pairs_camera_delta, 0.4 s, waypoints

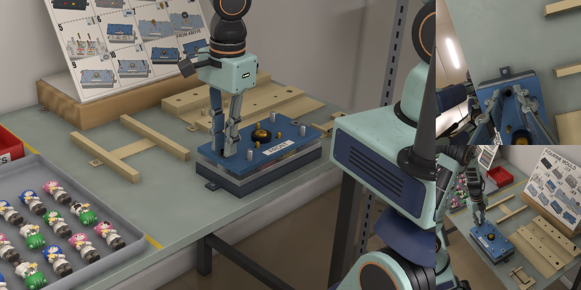R 12 -5 1150, -3 88 48, -69 -36 62, 21. Base. Camera 1436, 2 -88 -48

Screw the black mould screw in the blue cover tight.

position x=+0 y=+1 z=+1 rotation rx=+1.0 ry=-46.7 rz=-25.5 | base forward=+0 left=+0 turn_left=+0.0
